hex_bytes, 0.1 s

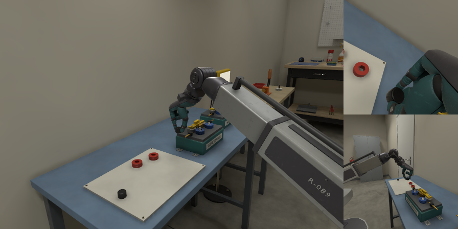R 17 318 826, 0 100 0, -64 0 77, 5, tips 15 27 122, 16 62 122, 7 32 72, -8 28 65, -16 31 56. Base. Camera 1255, -1 31 95, 100 2 0

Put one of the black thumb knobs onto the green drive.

6DA80C7DB7FF800752FFF800800800800800800800800800800800800800800800800800800
